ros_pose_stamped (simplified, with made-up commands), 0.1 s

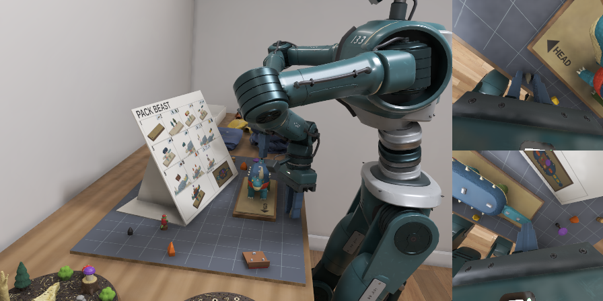R 326 -112 110, 0 0 -100, 74 -68 0, 0. L 230 106 27, 1 0 -100, 50 -86 0, 22. Base. Camera 281 1112 461, 12 -95 -28, -99 -15 7
right_pose: {position: {x: 0.3261, y: -0.1124, z: 0.1105}, orientation: {x: 0.916, y: 0.402, z: 0.002, w: 0.001}}
right_gripper: {position: 0.0000}
left_pose: {position: {x: 0.2296, y: 0.1062, z: 0.0274}, orientation: {x: -0.966, y: -0.260, z: -0.003, w: 0.001}}
left_gripper: {position: 0.0225}
base: {forward: 0.0000, left: 0.0000, turn_left: 0.000}

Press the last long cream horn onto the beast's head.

right_pose: {position: {x: 0.3260, y: -0.1123, z: 0.1103}, orientation: {x: 0.916, y: 0.402, z: 0.002, w: 0.001}}
left_pose: {position: {x: 0.2296, y: 0.1063, z: 0.0214}, orientation: {x: -0.965, y: -0.260, z: -0.003, w: 0.001}}
base: {forward: 0.0000, left: 0.0002, turn_left: 0.000}
